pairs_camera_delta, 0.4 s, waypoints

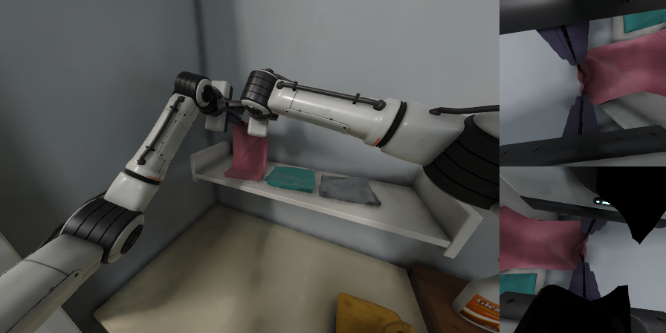R 39 -149 563, 7 -6 100, 16 -99 -7, 2. L -46 -166 601, 28 -2 96, -16 99 6, 4. Base. Head 3 24. Camera 1408, 0 -91 -41

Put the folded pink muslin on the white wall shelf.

R: position x=+14 y=+27 z=+44 rotation rx=-3.0 ry=-2.8 rz=+0.4 grip=+3 | L: position x=+9 y=+28 z=+37 rotation rx=-2.2 ry=-3.0 rz=+0.2 grip=+2 | base forward=+0 left=+0 turn_left=+0.0 | head pan=+0.0 tilt=+0.1
